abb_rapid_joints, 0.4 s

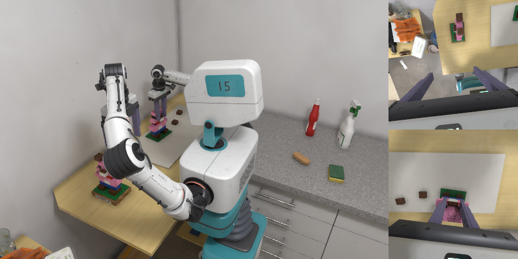R joints 107 47 -93 67 -83 103 -152, 547 -374 143, 0 0 -100, 14 99 0, 41. L joints 161 30 -118 87 148 -109 51, 331 173 380, 0 0 -100, 0 -100 0, 128. Torso joints 342. Base. Camera -286 838 1004, 39 -74 -55, -89 -46 0
T_ROB_R: MoveAbsJ [107.0,47.0,-93.2,66.6,-83.0,103.2,-151.9], vmax, fine, tool0;
T_ROB_R: g_MoveTo 41.0;
T_ROB_L: MoveAbsJ [161.4,30.4,-117.5,86.7,147.8,-108.8,51.1], vmax, fine, tool0;
T_ROB_L: g_MoveTo 128.0;
Set_torso [341.7];
Set_base [0.0,0.0,0.0];

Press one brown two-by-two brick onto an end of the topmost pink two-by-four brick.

T_ROB_R: MoveAbsJ [110.0,45.4,-92.5,62.1,-83.0,107.0,-152.7], vmax, fine, tool0;
T_ROB_R: g_MoveTo 48.0;
T_ROB_L: MoveAbsJ [161.4,30.4,-117.5,86.8,147.8,-108.8,51.1], vmax, fine, tool0;
Set_base [-0.1,0.0,0.0];
